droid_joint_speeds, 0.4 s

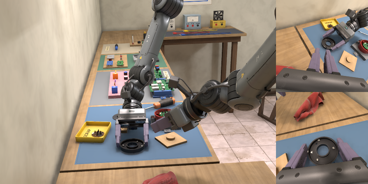R joints 37 10 -116 36 14 37 -129, 398 20 23, 7 86 -50, 100 -8 0, 81. L joints 18 52 -96 102 32 -12 -139, 323 138 132, 63 -53 -57, -64 -77 0, 16. Torso joints 669. Base. Camera 425 1007 544, -5 -94 -33, -100 7 -4

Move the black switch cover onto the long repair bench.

[0.00, 0.00, 0.00, -0.01, 0.00, 0.01, 0.00, 0.01, 0.00, 0.00, 0.00, 0.00, 0.00, 0.00, 0.00, 0.83, 0.000, 0.000, 0.000, 0.000]
